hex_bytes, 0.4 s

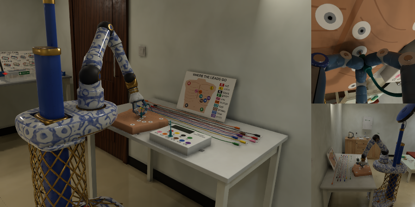R -76 548 1615, 31 90 -30, 64 -43 -64, 7, tips 0 -8 129, 11 5 132, -13 4 132. Base. Camera 614, 1 28 96, 100 -3 0

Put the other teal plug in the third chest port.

8027E983C800800800FFF80081A7F87F27FC7FF8177FB7FC800800800
